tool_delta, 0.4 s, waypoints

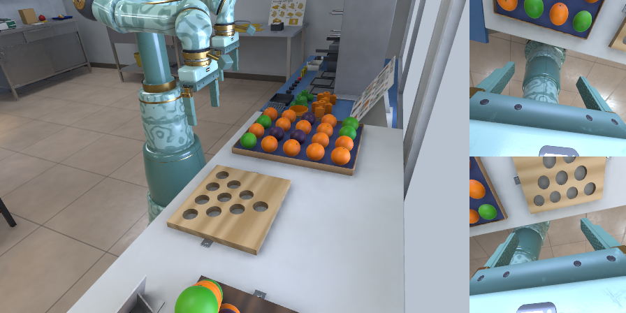R -98 300 710, 0 100 0, -41 0 -91, 110. L -42 294 1022, 0 100 0, -41 0 -91, 110. Base. Camera 1385, -3 53 85, 100 6 0

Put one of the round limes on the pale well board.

R500500500 L500500500500500500500 B514444368
